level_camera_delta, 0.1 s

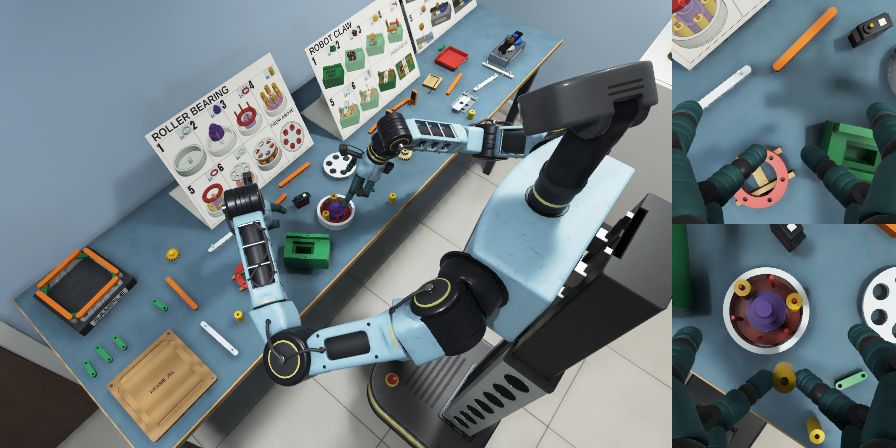R 48 920 719, -38 92 4, 11 0 99, 103, tips 19 -66 131, 19 54 133, -19 15 130, -19 -15 129. L -191 899 592, -6 91 41, 99 0 15, 112, tips 19 66 131, 19 -66 131, -19 -21 131, -19 21 131. Base. Camera 1030, 0 84 54, 100 0 0

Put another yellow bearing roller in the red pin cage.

R471516474500500501501t500500500i500500500m500486494r500513494 L500500500i500500500m500499500r500500500 B500500500
